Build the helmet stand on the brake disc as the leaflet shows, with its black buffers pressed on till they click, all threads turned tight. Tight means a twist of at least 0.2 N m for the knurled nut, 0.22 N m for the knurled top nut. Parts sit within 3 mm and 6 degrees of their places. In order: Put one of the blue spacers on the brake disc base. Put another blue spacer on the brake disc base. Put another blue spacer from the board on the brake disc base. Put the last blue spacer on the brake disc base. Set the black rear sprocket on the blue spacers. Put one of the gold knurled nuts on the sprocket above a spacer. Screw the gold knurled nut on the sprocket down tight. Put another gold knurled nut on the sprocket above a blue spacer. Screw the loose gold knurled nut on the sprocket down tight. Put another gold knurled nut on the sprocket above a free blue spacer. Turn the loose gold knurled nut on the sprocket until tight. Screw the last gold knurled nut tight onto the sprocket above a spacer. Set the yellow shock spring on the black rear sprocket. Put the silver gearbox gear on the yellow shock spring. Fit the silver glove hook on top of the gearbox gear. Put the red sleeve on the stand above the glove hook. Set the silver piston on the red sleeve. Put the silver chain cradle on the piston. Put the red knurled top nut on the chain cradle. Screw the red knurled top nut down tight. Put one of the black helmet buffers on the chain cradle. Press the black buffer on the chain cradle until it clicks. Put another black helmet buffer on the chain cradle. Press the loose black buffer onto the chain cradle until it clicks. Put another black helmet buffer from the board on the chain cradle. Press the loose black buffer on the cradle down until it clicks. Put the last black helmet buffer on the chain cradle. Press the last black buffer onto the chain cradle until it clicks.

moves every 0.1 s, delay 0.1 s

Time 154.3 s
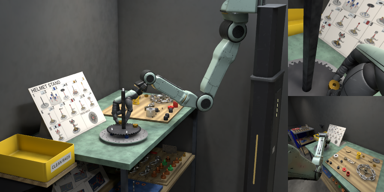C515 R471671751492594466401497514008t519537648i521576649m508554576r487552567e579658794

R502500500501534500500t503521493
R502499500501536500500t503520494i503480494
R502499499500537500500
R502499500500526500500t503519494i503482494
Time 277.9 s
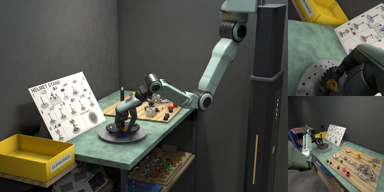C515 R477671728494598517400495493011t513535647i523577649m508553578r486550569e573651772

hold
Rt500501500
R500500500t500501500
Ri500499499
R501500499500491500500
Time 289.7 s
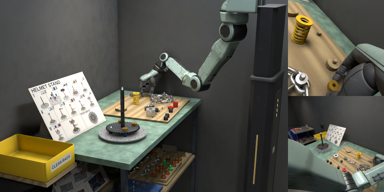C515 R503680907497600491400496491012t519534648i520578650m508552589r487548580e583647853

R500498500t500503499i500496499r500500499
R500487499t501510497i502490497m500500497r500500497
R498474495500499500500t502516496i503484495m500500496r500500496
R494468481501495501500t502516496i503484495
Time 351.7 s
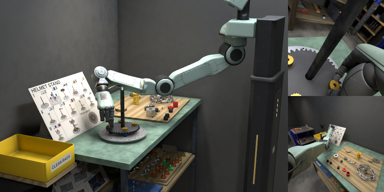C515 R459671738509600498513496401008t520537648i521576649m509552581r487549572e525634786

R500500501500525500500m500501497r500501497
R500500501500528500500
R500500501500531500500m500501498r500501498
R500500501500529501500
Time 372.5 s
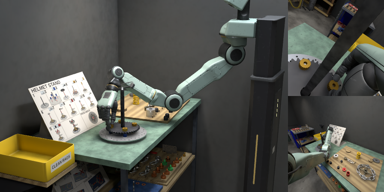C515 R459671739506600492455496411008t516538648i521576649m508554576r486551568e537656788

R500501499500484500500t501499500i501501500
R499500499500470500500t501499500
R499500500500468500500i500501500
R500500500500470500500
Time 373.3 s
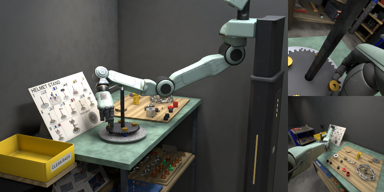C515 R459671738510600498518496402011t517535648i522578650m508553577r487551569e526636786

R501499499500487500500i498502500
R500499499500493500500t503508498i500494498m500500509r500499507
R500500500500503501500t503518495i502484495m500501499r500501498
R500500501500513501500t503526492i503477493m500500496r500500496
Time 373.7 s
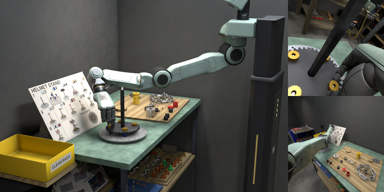C515 R458671738510600499533496406010t519536648i521577649m508552588r487548579e521623784

R500500501500517500500r500500496
R500500500500518500500t503523493m500500496r500500497
R500500500500521500500m500500496r500500497
R500500501500525500500m500500496r500501497
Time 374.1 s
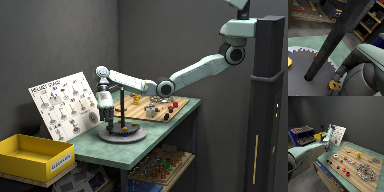C515 R459671738509600497508496400007t517538648i521575649m509553583r487549574e526637786

R500500501500527500500t506523492m500500496r500501497
R500500501500530500500t508522493i503481494m500500496r500501497
R500500501500532500500
R500500501499521500500t511520494i503482494m500501497r500501497
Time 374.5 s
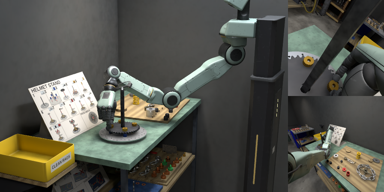C515 R458671739506600494466496406006t514539647i521576649m509553578r487550570e534652788

R502500500500507500500t510518495i502484495
Rt511517495i502485495r500501498
R502500499500500499500t511516495i502486495r500501499
Rt511515496i502487496
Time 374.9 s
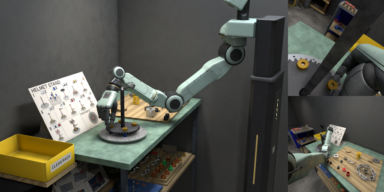C515 R458671739505600492454496411006t514539647i521576649m509554576r487551567e538657788

hold
Rt509513497i501488497
R502500499500501500500t503505499i500495499
R502500499500502500500t500499500i500500499
R502500499501491500500i500501500
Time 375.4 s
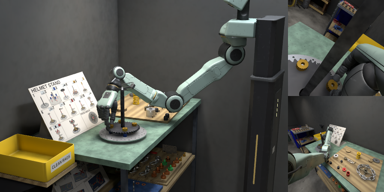C515 R458671739505600492452495412007t513539647i521576649m509554576r486551567e538657788

R501500499501478500500t501499500
R500500499500471500500
R500500499500470499500
R500499499500472499500
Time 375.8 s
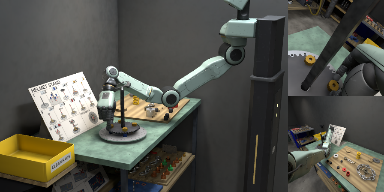C515 R458671738508600495483496401010t514537648i521578650m509554576r486551567e533650788

R500499499500474500500
R501499499500479500500t506507499i501495499m499499513r500497512
R501499500500487500500t507516496i502486496m499499510r500497509
R500500500500499500500t507525492i504478492m500500504r500499503
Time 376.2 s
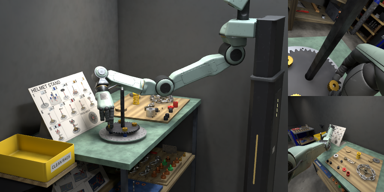C515 R458671738510600498518496402009t516536648i521577649m508552582r487549573e525635786

R501499500500512500500t504524492m500500496
R501499500500520500500i503479493
R501499501500525500500m500500496r500501497
R501499501500529500500m500500496r500501497
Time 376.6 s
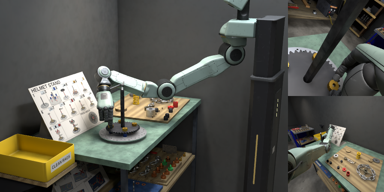C515 R458671738509600496500496400007t514538647i522576649m508552581r487549572e527640787

R500500501500531501500t507516496i502487496r500501497
R500500501499530501500m500501497r500501497
R501499501499521500500t510517495i502485495
Rt510518495i502483495r500501498
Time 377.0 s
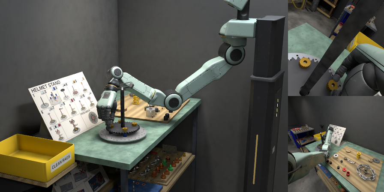C515 R458671739506600492457495410005t512540647i522576649m508553577r487551568e537655788

Ri502482494m500501499
R502499500500500500500i502483495
Rt510516495i502485495
Rt509514496i502487496
R503500500501502500500t504506499i501494499
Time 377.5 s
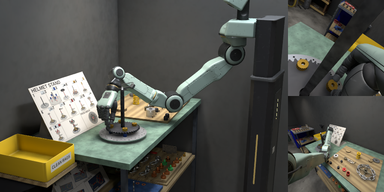C515 R458671739505600492454495411006t512540647i521575649m508554575r486552567e538657788

R505500500501503499500t500499500i500499500
R505500500500492499500i499500500
R503501500500476500500t501499500i500500499
R501501500500467500500t501499500
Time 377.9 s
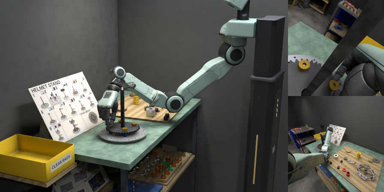C515 R459671739506600492456496410009t511539647i521578650m508554575r486552567e538657788

R500501499499468500500t501498500i500499499
R500500499499472500500
R500500500500475500500
R500501500500479500500
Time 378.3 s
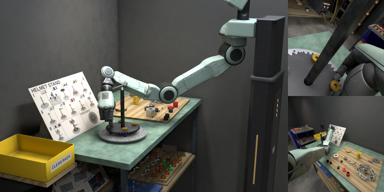C515 R459671739508600495501495400011t513536647i521578649m508554575r486552567e529643787

R499501500500482500500
R499501499500483500500t506499501i500502501m500498507r500498506
R500501499500488500500t507514497i502487497m500498512r500497511
Rt508529490i505473490m500499507r500498507
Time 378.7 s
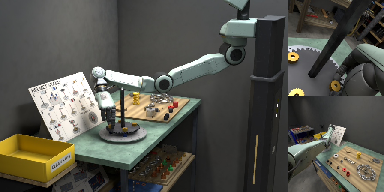C515 R459671739510600498531495405011t515536647i520579649m508554577r487551568e523627785

Rt507538484i506465484m500501499r500501499
Ri506467485m500500496r500500497
R500500499500506500500t506537484i505466485m500500496r500500497
R499500499499513500500m500500496r500501497
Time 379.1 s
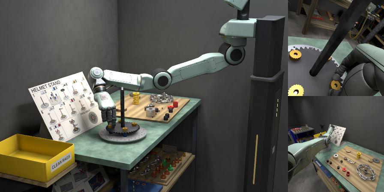C515 R459672739510600499534495406006t518539647i523575649m508553582r487550573e522625784

R498500499499519500500i506467485r500501497
R497500499500524500500
R496500499500526500500m500501498r500501497
R495500500499526500500
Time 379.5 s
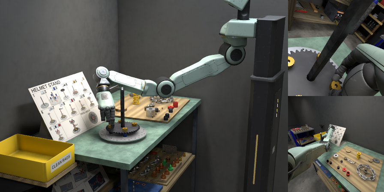C515 R460671739509600496510496401006t515539647i523574649m508553578r487550570e527639787

R494500501499527501500t512537484m500501498
R493500501499527501500
R492500501499521501500t508519494i500484494
R493500502499511500500t502500500i499500500m500500501
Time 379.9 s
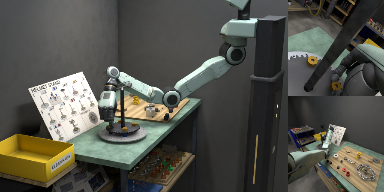C515 R460671738507600493473495404005t510539646i525573649m508554576r487551567e535652788

Rt501500500
Rt499500500i500500499
Rt499500500i500499500
R500501501500501500500t499499500i501500500
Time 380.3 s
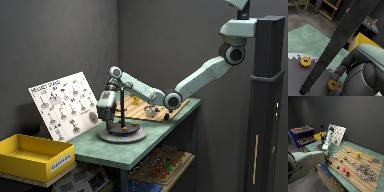C515 R458671739507599492464495407009t513537647i524576649m508554577r487551567e536654788

Rt499498500
hold
Rt499497500i500499499
hold
Rt499497500
R502500500500492500500t499497500
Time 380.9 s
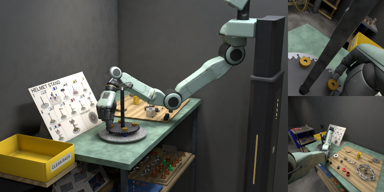C515 R458671739506599492463495407010t512537647i525577649m508554577r487551567e536654788

R504501500500477500500t499497500
R504501499500469500500i500498499
R502500500500471500500
R501500500500475500500
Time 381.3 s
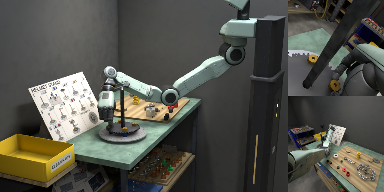C515 R459672739508599494490495401011t512535646i524578649m508554577r487551567e531647788

R500500500500478500500t507496503i495506502m500498513r500497512
R500500500500487500500t507500503i495507502
Rt506501502
Rt504505500
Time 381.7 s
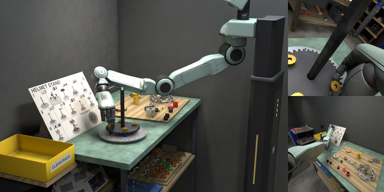C515 R459671739509600497521495402014t516534648i521582650m508552587r487548577e525634786

R500502499t503506500i500501500r500500501
Rt502505500
Rt501500500i500498500
Rt502514495i502484496m500500498r500500498
